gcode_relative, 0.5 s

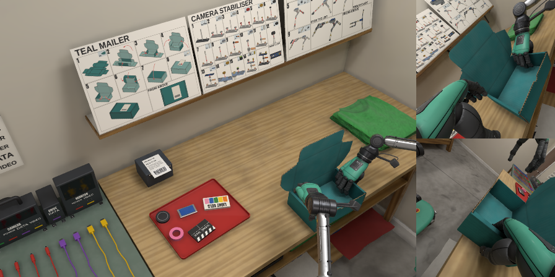R 506 -108 860, -1 0 -100, 1 100 0, 6, tips 15 47 123, 21 67 125, 4 68 124, -13 67 121, -27 68 109. L 471 176 999, 17 -11 -98, -80 56 -20, 74, tips 15 -2 124, 21 -91 126, 4 -91 125, -13 -92 122, -28 -93 108. Base. Camera -29 888 2019, 63 -40 -66, -55 -83 -2

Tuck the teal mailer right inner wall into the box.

T1 G91 G1 X4.5 Y-0.1 Z-0.7 A-0.1 B-0.2 C1.3 S0.0
T2 G91 G1 X26.1 Y88.3 Z0.8 A2.0 B2.5 C-0.3 S73.9
T2 M100 (little) -0.2 -0.4 -1.3
